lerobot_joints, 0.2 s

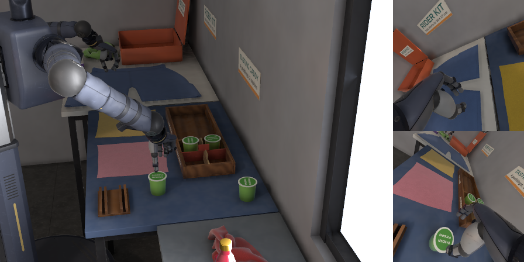R joints 65 119 -106 120 136 -28 -82, 258 -450 110, 5 3 -100, 77 64 5, 74, tips 15 2 124, 24 91 125, 6 91 125, -10 40 66, -21 39 60. L joints 50 65 -57 119 45 -70 54, 518 279 173, 0 -1 -100, -100 0 0, 22, tips 15 -28 124, 24 -66 125, 7 -65 125, -10 -40 66, -22 -39 59. Torso joints 720. Base. Camera -604 -1697 960, 57 69 -44, 77 -64 -1
{"right_j1.pos": 64.5, "right_j2.pos": 118.8, "right_j3.pos": -105.6, "right_j4.pos": 119.8, "right_j5.pos": 135.8, "right_j6.pos": -28.0, "right_j7.pos": -81.8, "right_grip.pos": 77, "right_thumb_x.pos": 15.2, "right_thumb_y.pos": 1.8, "right_thumb_z.pos": 124.1, "right_index_x.pos": 24.0, "right_index_y.pos": 91.1, "right_index_z.pos": 125.0, "right_middle_x.pos": 6.4, "right_middle_y.pos": 91.1, "right_middle_z.pos": 125.5, "right_ring_x.pos": -9.9, "right_ring_y.pos": 40.3, "right_ring_z.pos": 65.9, "right_little_x.pos": -21.0, "right_little_y.pos": 38.8, "right_little_z.pos": 59.7, "left_j1.pos": 50.4, "left_j2.pos": 64.9, "left_j3.pos": -57.2, "left_j4.pos": 119.4, "left_j5.pos": 45.4, "left_j6.pos": -70.4, "left_j7.pos": 53.5, "left_grip.pos": 23, "left_thumb_x.pos": 15.3, "left_thumb_y.pos": -28.5, "left_thumb_z.pos": 124.2, "left_index_x.pos": 23.9, "left_index_y.pos": -65.6, "left_index_z.pos": 125.3, "left_middle_x.pos": 6.9, "left_middle_y.pos": -65.4, "left_middle_z.pos": 125.1, "left_ring_x.pos": -9.7, "left_ring_y.pos": -40.4, "left_ring_z.pos": 65.7, "left_little_x.pos": -21.6, "left_little_y.pos": -39.4, "left_little_z.pos": 59.5, "t1.pos": 720.1, "forward.pos": 0.0, "left.pos": 0.0, "turn_left.pos": 0.0}

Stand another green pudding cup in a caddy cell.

{"right_j1.pos": 67.4, "right_j2.pos": 119.8, "right_j3.pos": -110.2, "right_j4.pos": 117.7, "right_j5.pos": 137.5, "right_j6.pos": -29.9, "right_j7.pos": -87.0, "right_grip.pos": 77, "right_thumb_x.pos": 15.2, "right_thumb_y.pos": 1.9, "right_thumb_z.pos": 123.8, "right_index_x.pos": 24.0, "right_index_y.pos": 90.9, "right_index_z.pos": 125.0, "right_middle_x.pos": 6.4, "right_middle_y.pos": 91.1, "right_middle_z.pos": 125.5, "right_ring_x.pos": -10.0, "right_ring_y.pos": 40.3, "right_ring_z.pos": 65.4, "right_little_x.pos": -20.7, "right_little_y.pos": 38.7, "right_little_z.pos": 59.8, "left_j1.pos": 50.4, "left_j2.pos": 64.9, "left_j3.pos": -57.2, "left_j4.pos": 119.4, "left_j5.pos": 45.4, "left_j6.pos": -70.4, "left_j7.pos": 53.5, "left_grip.pos": 23, "left_thumb_x.pos": 15.2, "left_thumb_y.pos": -28.4, "left_thumb_z.pos": 124.2, "left_index_x.pos": 24.0, "left_index_y.pos": -65.6, "left_index_z.pos": 125.2, "left_middle_x.pos": 6.8, "left_middle_y.pos": -65.4, "left_middle_z.pos": 125.1, "left_ring_x.pos": -9.7, "left_ring_y.pos": -40.3, "left_ring_z.pos": 64.9, "left_little_x.pos": -21.3, "left_little_y.pos": -39.5, "left_little_z.pos": 59.0, "t1.pos": 720.1, "forward.pos": 0.0, "left.pos": 0.0, "turn_left.pos": 0.0}
